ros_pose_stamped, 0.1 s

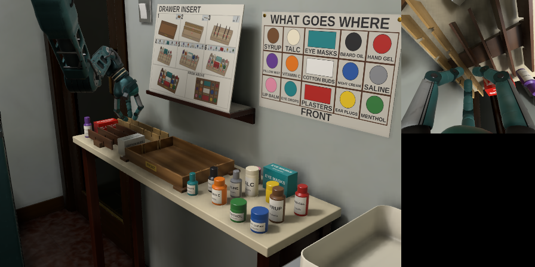R 377 384 909, 13 14 -98, -69 72 1, 20, tips 0 -19 152, 16 9 152, -16 9 152. Base. Camera -54 -1131 1335, 41 86 -31, 90 -44 -1
pose: {position: {x: 0.3766, y: 0.3839, z: 0.9093}, orientation: {x: -0.370, y: 0.924, z: 0.042, w: 0.085}}
gripper: {position: 0.0205}
thumb: {thumb_x: 0.0000, thumb_y: -0.0186, thumb_z: 0.1524}
index: {index_x: 0.0160, index_y: 0.0093, index_z: 0.1523}
middle: {middle_x: -0.0160, middle_y: 0.0093, middle_z: 0.1523}
base: {forward: 0.0000, left: 0.0000, turn_left: 0.000}

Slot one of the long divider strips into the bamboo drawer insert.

pose: {position: {x: 0.3959, y: 0.4083, z: 0.9041}, orientation: {x: -0.374, y: 0.924, z: 0.076, w: 0.027}}
gripper: {position: 0.0209}
thumb: {thumb_x: 0.0000, thumb_y: -0.0185, thumb_z: 0.1528}
index: {index_x: 0.0163, index_y: 0.0094, index_z: 0.1524}
middle: {middle_x: -0.0163, middle_y: 0.0094, middle_z: 0.1524}
base: {forward: -0.0001, left: 0.0000, turn_left: 0.000}
